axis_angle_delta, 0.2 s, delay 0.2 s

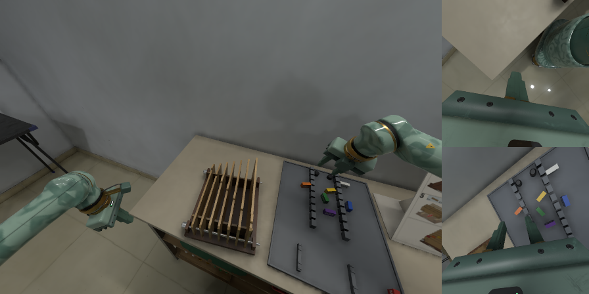R 506 -373 951, 35 0 -94, -60 -77 -22, 40. L 379 314 830, 5 -26 -97, -98 -20 0, 0. Base. Head 0 42. Camera 157 0 1360, 74 0 -67, 0 -100 0

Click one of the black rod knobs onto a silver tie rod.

right position: 0.0 0.0 -3.1; rotation: 0.49 -0.80 0.34 0.1
left position: 0.1 0.0 -0.1; rotation: -0.77 0.62 0.14 0.1
head: 0.0 0.1
